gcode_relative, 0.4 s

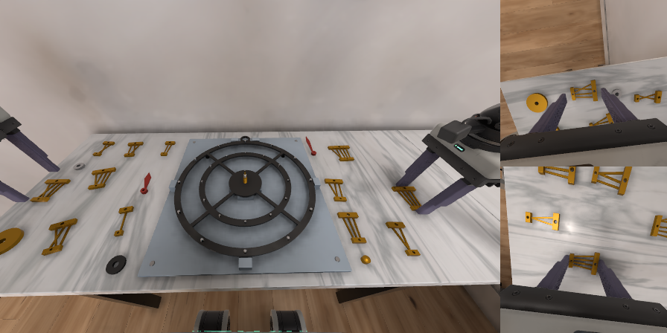R 385 -403 15, 0 0 -100, 100 0 0, 67. L 410 524 41, 0 0 -100, 100 2 0, 82. Base. Head 0 46. Camera 151 0 359, 70 0 -72, 0 -100 0

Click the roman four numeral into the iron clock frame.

T1 G91 G1 X-1.2 Y10.8 Z32.4 A0.0 B0.0 C-4.5 S57.0
